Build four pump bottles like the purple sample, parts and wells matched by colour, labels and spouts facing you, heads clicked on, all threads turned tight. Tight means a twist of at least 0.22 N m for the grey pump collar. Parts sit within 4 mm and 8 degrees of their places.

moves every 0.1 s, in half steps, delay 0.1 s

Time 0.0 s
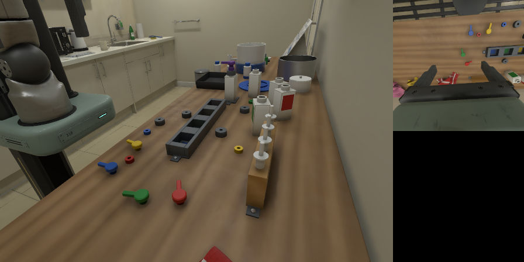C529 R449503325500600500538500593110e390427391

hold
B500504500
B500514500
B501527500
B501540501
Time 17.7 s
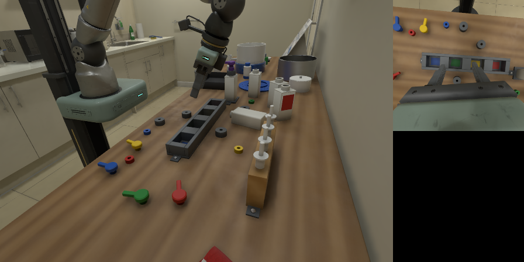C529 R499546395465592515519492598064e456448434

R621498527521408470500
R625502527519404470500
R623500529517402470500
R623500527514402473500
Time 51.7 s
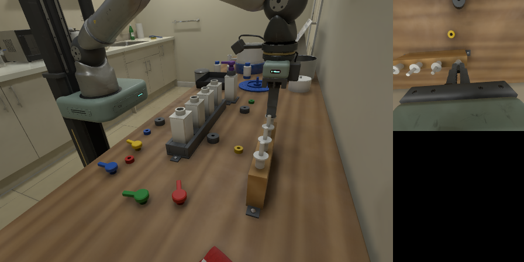C529 R542554362500600500537500593006e471474414

hold
hold
R500472500
R500440500
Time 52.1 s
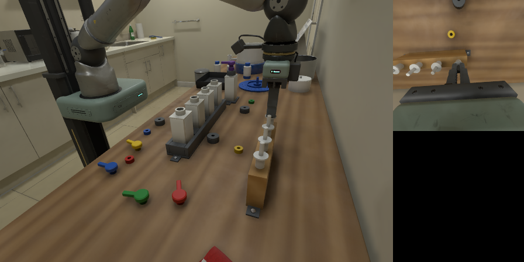C529 R542554362500600500537500593006e471474414

R498410500
R498396500
R496396504500498500500
R491412513500492500500
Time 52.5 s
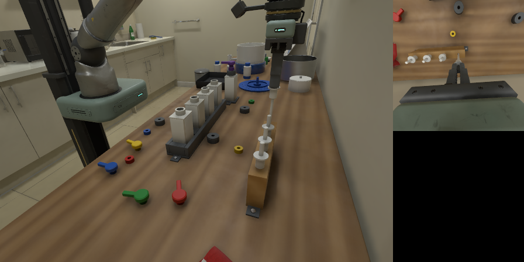C529 R542533362500600500537500593006e468470415

R473442539500478500500
R454468566500462500500
R439480584500452500500
R432486590500446500500
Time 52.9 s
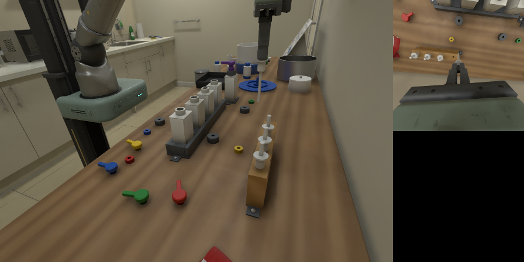C529 R532521375501600500512500599006e457452425

R430488595500444502500
R430486597500446502500
R430488595500446502500
R430488593500446502500
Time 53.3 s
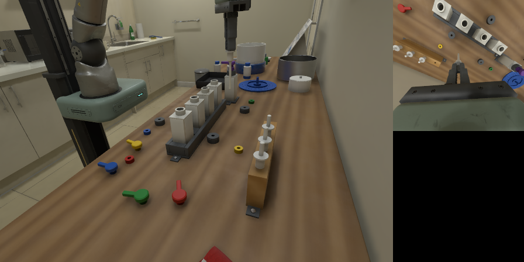C529 R517518396501600499470501595006e438436436

R435490588502448502500
R445496579502454500500
R463512554500470500500
R480526526500484502500
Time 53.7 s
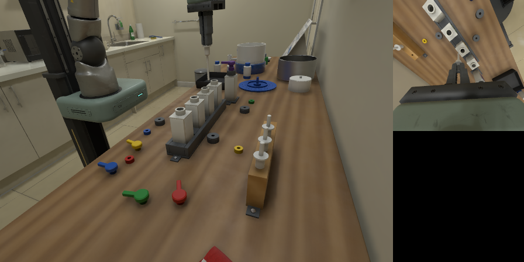C529 R505518413501600500441501580006e425430443

R493522509
R498508502
hold
hold
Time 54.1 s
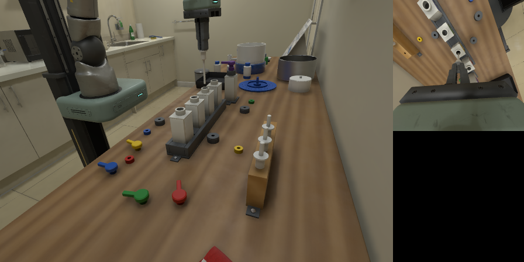C529 R504521414500600500438500579006e425430443

R500512500
R500530500
R502552500
R502570500
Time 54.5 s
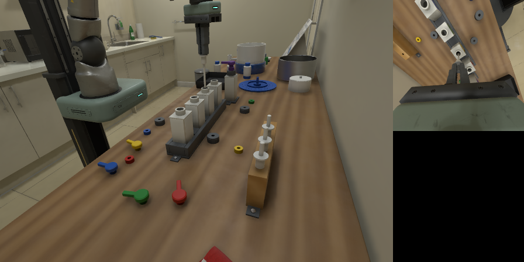C529 R504526414500600500438500579006e426430443

R500576500
R500570500
R500556500
R500544500
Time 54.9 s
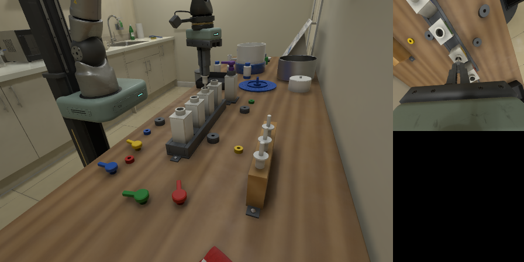C529 R504541414500600500439500579006e432433440

R500534500
R500528500e514508503
R500518500
R500510500
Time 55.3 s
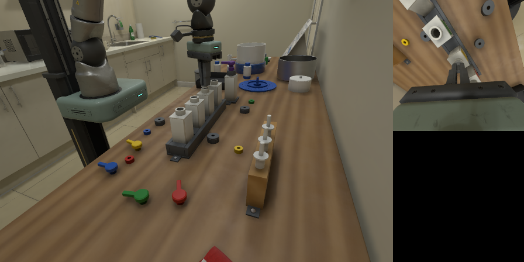C529 R504549414500600500439500579006e437435439

R500506498
hold
hold
R500502500500500500518
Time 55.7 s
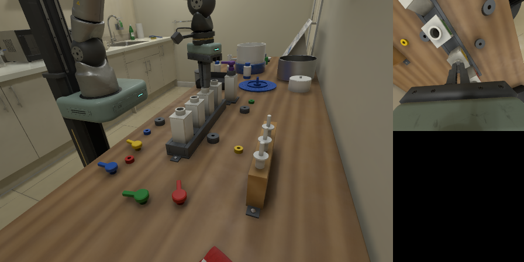C529 R504549414500600500439500579006e437435439

hold
hold
hold
R498482500
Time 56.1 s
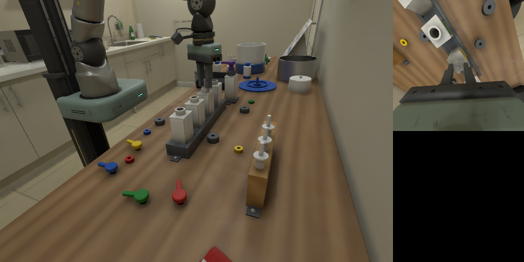C529 R504550414500600500439500579024e437435439

R496454502500498500500
R483438510500486498500
R466440523500470500500
R453468532500462500526
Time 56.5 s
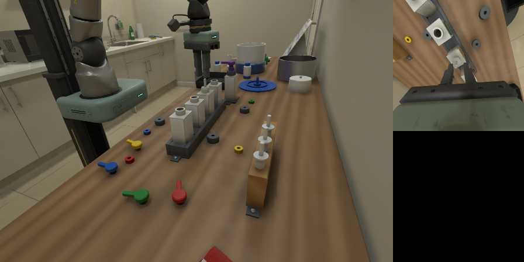C529 R500538416501600500430500571024e428431443

R451512532500460500500
R456556528500464500500
R464592523500470502500
R468612521500474502500
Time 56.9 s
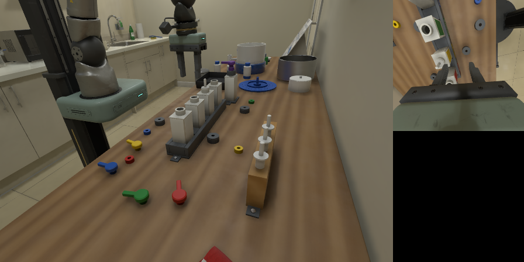C529 R490549423500600500413500550050e426430443

R472618519500478500500
R479604514500484498500
R489582507500490500500
R494552505
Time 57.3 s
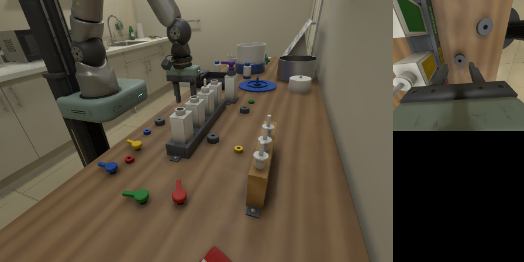C529 R486570425500600500408500539050e436435439

hold
R498502500
hold
hold
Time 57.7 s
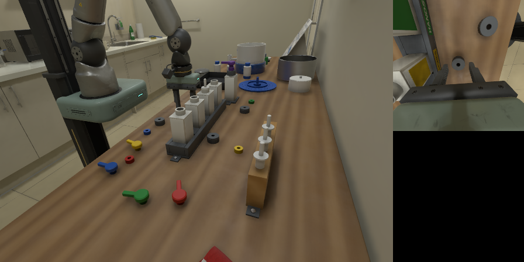C529 R485574426500600500407500538050e441437438

R502512500
R502526500
R500530500
R498526500500500500491
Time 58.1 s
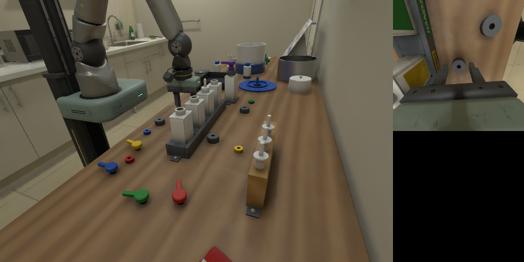C529 R486578426500600500407500538050e445440436

R500518500
R500506500500500500490
hold
hold
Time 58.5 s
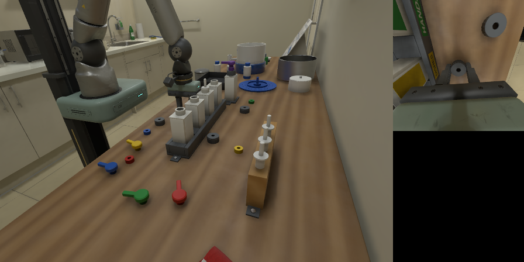C529 R485581426500600500407500538035e446441436

hold
R504472498500498500495
R508440495500496500500
R513412491500490500500
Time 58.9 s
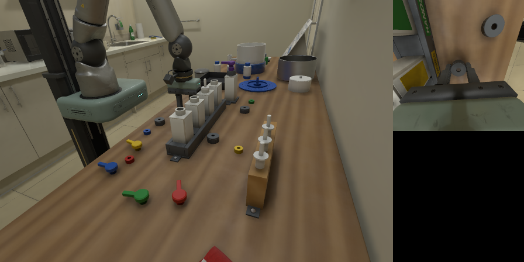C529 R486574425500600500407500536035e441438437

R521396486500486500500
R525386484500484500500
R525384484500484500500
R526392482500484500500
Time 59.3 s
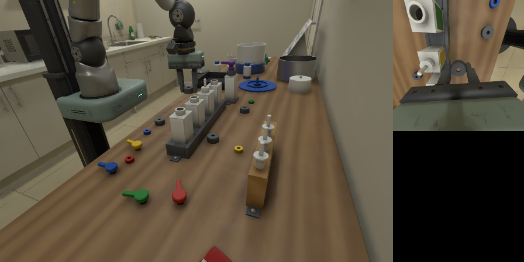C529 R491550422501600500403501526035e426431441

R530404479500480500500
R546436470500472500500
R557470461500464500500
R545506468500470500500
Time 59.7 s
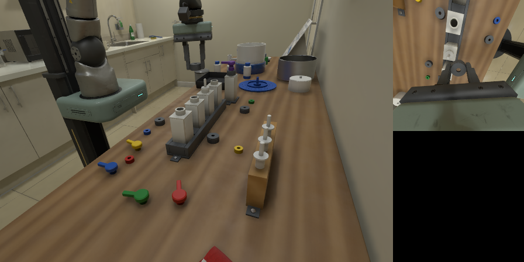C529 R499535417501600500400501508035e423430442

R527524484500484500500
R512520495
R504508498500498500500
hold
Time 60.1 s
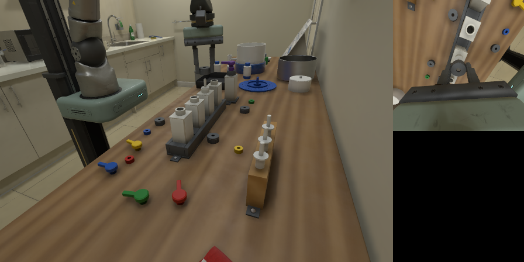C529 R504538413500600500400500497035e430433437

hold
R500516502
R498530502498500500500
R498536502e518506500
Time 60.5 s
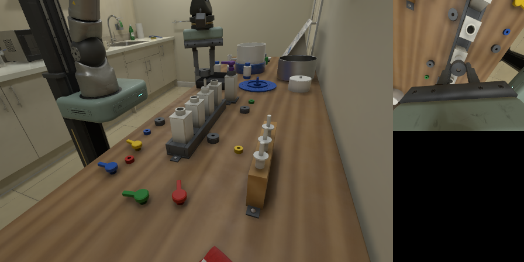C529 R504542413500600500400500497035e432433437

R500534500e518506500
R500534500
R500532498500492500500
R500520498500452500500
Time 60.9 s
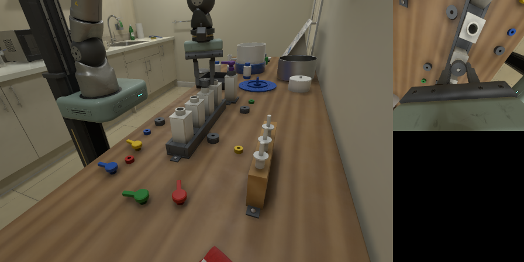C529 R504548414500600500400500496035e435435436

R500508500500410500500
R500502502500390500500
R500502502500390500500
R500502500500410500500
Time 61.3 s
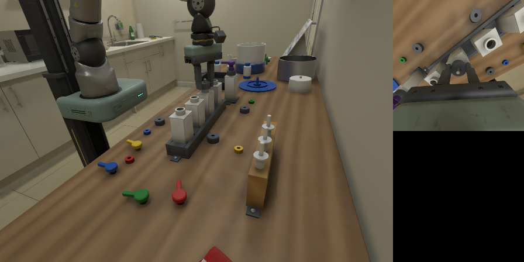C529 R504550414500600500424500435035e435436432

R498500500500434500500
R500500500500444500500
R500502498500448500500e489506463
R500502498500464500500e486508457
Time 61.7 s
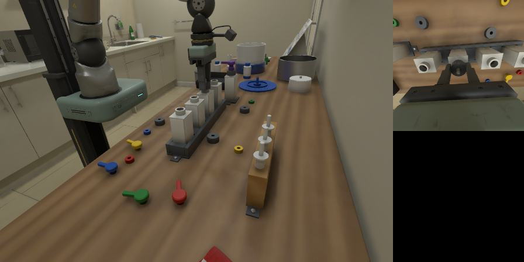C529 R504550414500600500467500406035e434436429

R500502498
R500502500
hold
hold
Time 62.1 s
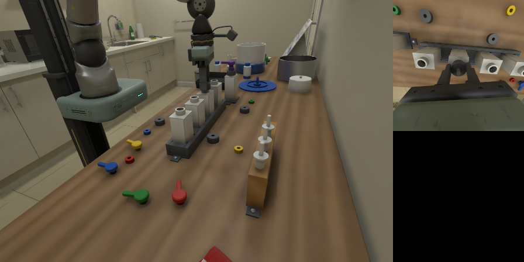C529 R504551414500600500477500403035e432437423

R500502500500550500500e497502490
R500502500500598500500
R498502500500614500500
R498502500500616500500
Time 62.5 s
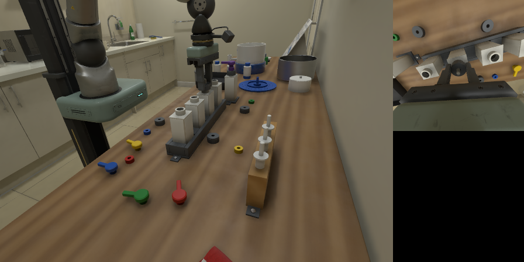C529 R504551414500600500435500424035e432437423

R498502500500614500500
R500502500500616500500
R500502500500616500500
R498502500500616500500
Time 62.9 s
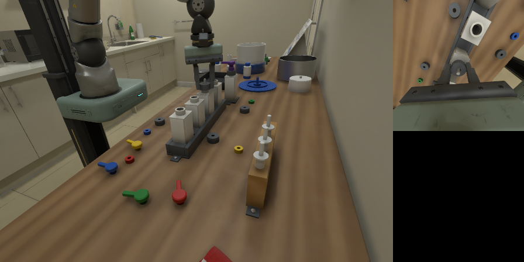C529 R504551414501600500400501501035e434436429

R498502500500616500500
R500502500500616500500
R500502500502616500500
R500502500502616500500
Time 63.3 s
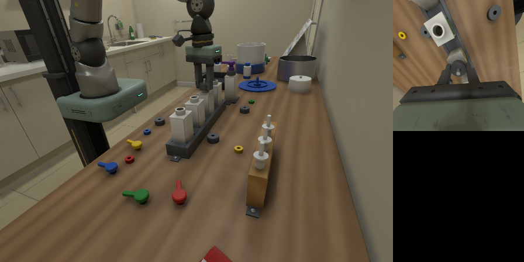C529 R504551414501600500437500578035e436436434

R500502502500614500500
R500502502500614500500
R500502500500616500500
R500502500500616500500
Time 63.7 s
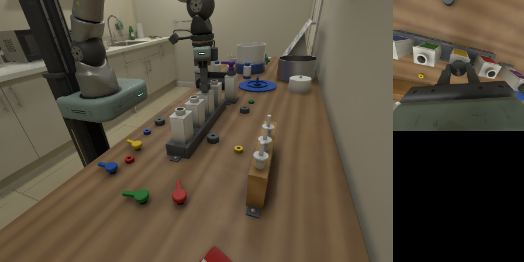C529 R504551414501600500530500595035e438435440

R500502500500616500500
R500502500500614500500
R502502500500614500500
R502502500500616500500
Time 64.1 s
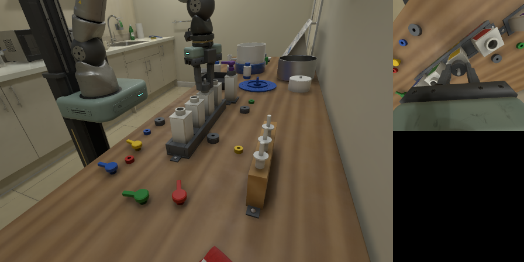C529 R504551414500600500593500537035e440436444

R500502500500616500500
R500502498500616498500
R500502498500614498500
R502502498500614500500
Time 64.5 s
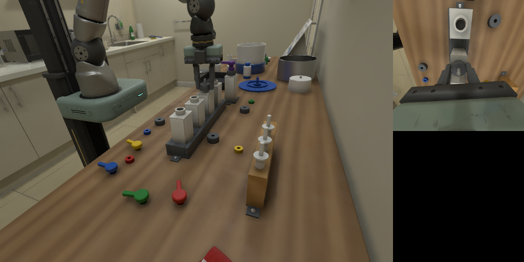C529 R504551414501600500588500452035e442436449

R502502498500616500500
R500502498500616500500
R500502498500616500500e515510537
R500502500498614500500
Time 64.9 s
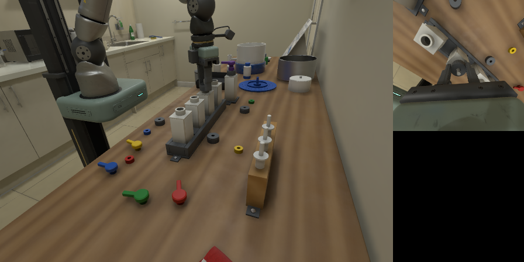C529 R504551414500600501519501402035e445438456

R500502500498614500500
R500502498500608500500e522516542
R500502498500568500500
R500502500498522500500
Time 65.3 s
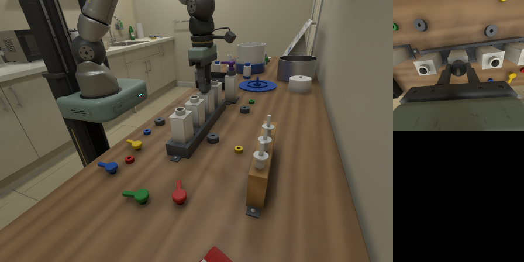C529 R504552414500600500449501414035e449441463

hold
hold
R500502498500500500521
hold
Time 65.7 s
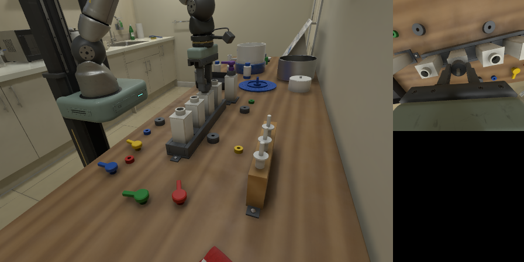C529 R504552414500600500448500415050e449441464

hold
hold
R500500500500474500500
R500498502498426500500
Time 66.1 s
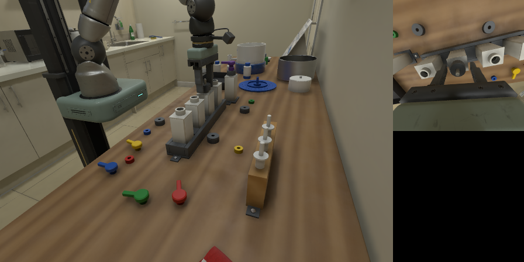C529 R504552414500600500455500411056e449441463

R500498502498394500500
R500498502500386500500
R500500500500384500500
R500500500500384500500
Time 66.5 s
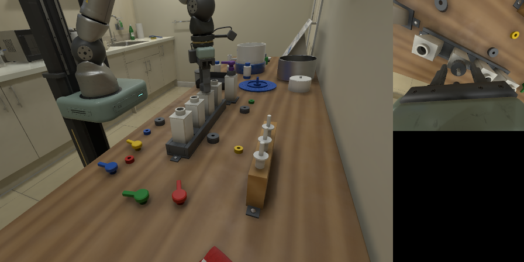C529 R504552414501600500526500403056e446439458

R500500500500384500500
R502498500500384500500
R500500500500384500500
R500500500500386500500
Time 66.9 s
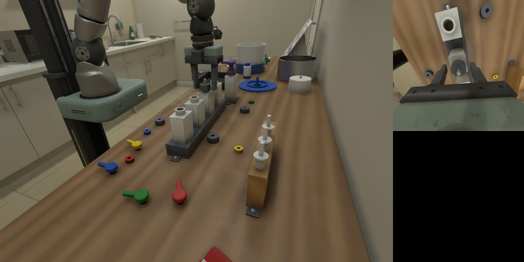C529 R504551414501600500591499459056e443437451

R500500500498384500500
R500500500498384500500
R500500500500384502500
R500500500500386502500
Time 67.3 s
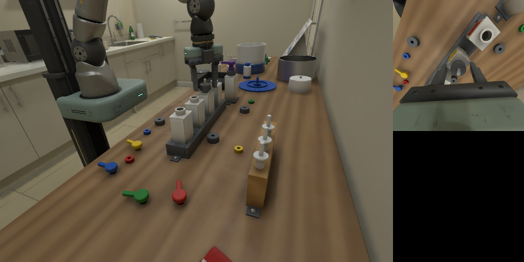C529 R504552414500600500584500554056e440436444

R500500500500384500500
R498500500500384500500
R500500500500384500500
R500500500500384500500
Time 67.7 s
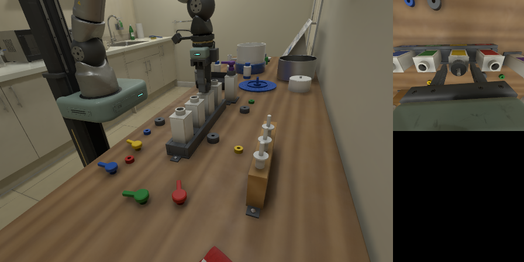C529 R504552414501600500511500599056e438436439

R500500500500384500500
R500500500498384500500
R500500500498384500500
R500500500500384500500
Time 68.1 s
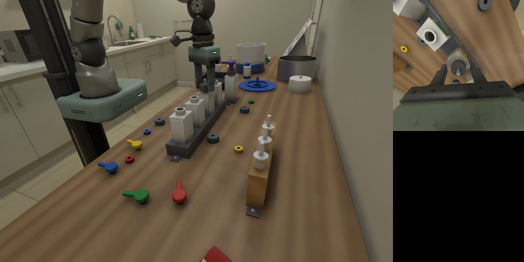C529 R504551414501600500439501579056e437436436

R500500500500384500500
R500500500500386500500
R500500500500386500500
R500502498498384500500
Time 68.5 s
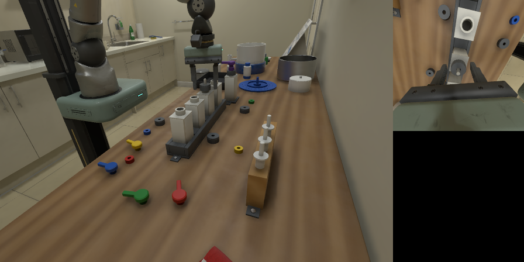C529 R504551414500600500400500492056e435436429

R500502500498384500500
R500500500500384500500
R500498500500384500500e492504481
R500500500500386500500
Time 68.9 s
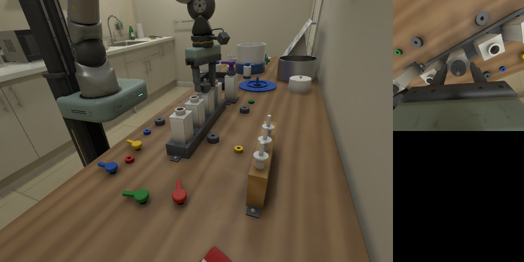C529 R504551414501600500443500418056e433437424

R500502502500412500473e489508465
R500500498500458500500
hold
hold
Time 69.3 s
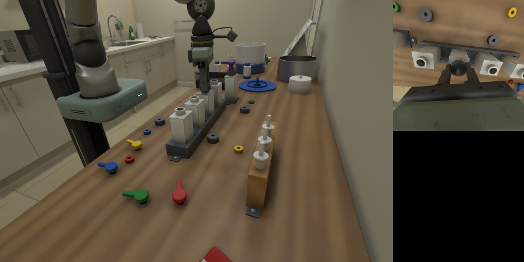C529 R504551414501600500481500402034e432438420

R500500500500528500500e497502492
R500500500500574500494
R500502500500606500500
R500500500500614500500
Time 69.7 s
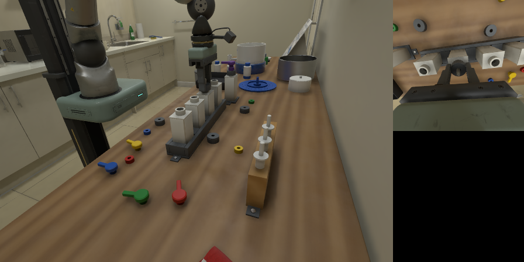C529 R504552414500600500438500422034e432438421

R500500500500614500500
R500500500500616500500
R500500500500618500500
R500500500500616498500
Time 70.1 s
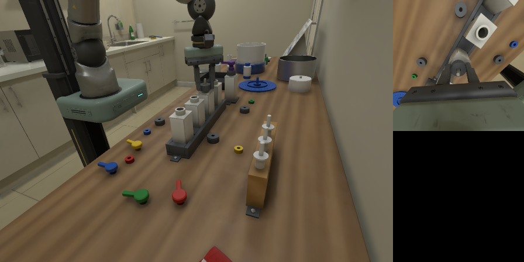C529 R504552414500600500400500498034e434437428

R500500500500616498500
R502500500500616500500
R502500500500616500500
R500500500500616498500
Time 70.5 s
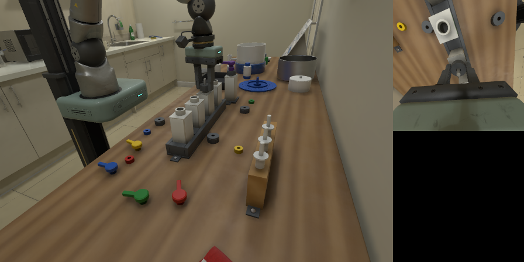C529 R504552414500600500428500569034e436436432

R500500500500616498500
R502500500500616498500
R502500500500616500500
R500500500500616500500
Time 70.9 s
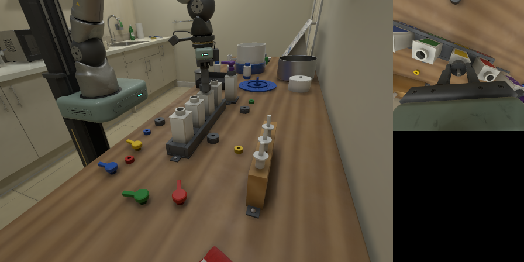C529 R504552414500600500518500598034e438436438

R500500498500614498500
R500500498500614498500
R500500500500616500500
R500500500500618500500
